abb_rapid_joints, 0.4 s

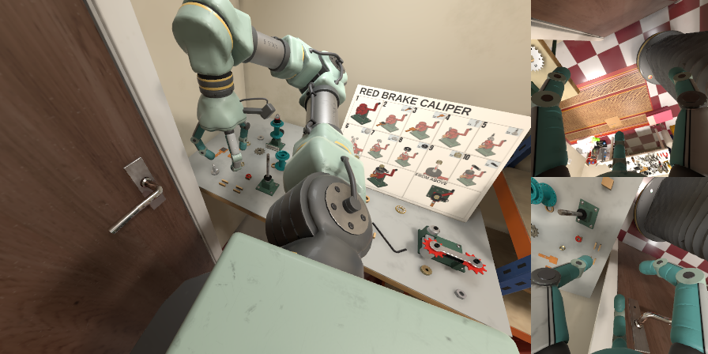R joints 119 82 -82 136 -117 144 105, 260 -368 212, 0 1 -100, 21 98 1, 70, tips 0 -51 146, 34 20 141, -34 20 141. L joints -11 119 30 123 -91 106 -81, 327 358 243, 0 0 -100, 0 -100 0, 142, tips 0 82 147, 71 -41 147, -71 -41 147. Torso joints 318. Base. Head -68 46. Camera 53 -76 505, 26 -65 -72, -93 -37 0
T_ROB_R: MoveAbsJ [118.7,82.3,-82.3,135.7,-116.8,144.1,104.5], vmax, fine, tool0;
T_ROB_R: g_MoveTo 70.5;
T_ROB_R: Set_thumb [0.0,-51.0,146.4];
T_ROB_R: Set_index [34.1,19.7,140.9];
T_ROB_R: Set_middle [-34.1,19.7,140.8];
T_ROB_L: MoveAbsJ [-10.8,119.2,29.5,123.0,-90.9,105.8,-80.9], vmax, fine, tool0;
T_ROB_L: g_MoveTo 142.1;
T_ROB_L: Set_thumb [0.0,82.0,146.6];
T_ROB_L: Set_index [71.1,-41.1,146.5];
T_ROB_L: Set_middle [-71.1,-41.0,146.5];
Set_torso [318.5];
Set_base [0.0,0.0,0.0];
Set_head [-68.3,45.9];

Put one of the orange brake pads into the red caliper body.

T_ROB_R: MoveAbsJ [114.0,84.5,-89.5,114.8,-133.7,143.6,89.7], vmax, fine, tool0;
T_ROB_R: g_MoveTo 47.4;
T_ROB_R: Set_thumb [0.0,-32.2,133.3];
T_ROB_R: Set_index [26.6,15.7,132.0];
T_ROB_R: Set_middle [-26.6,15.7,132.0];
Set_base [0.1,0.0,0.0];
Set_head [-68.2,45.9];
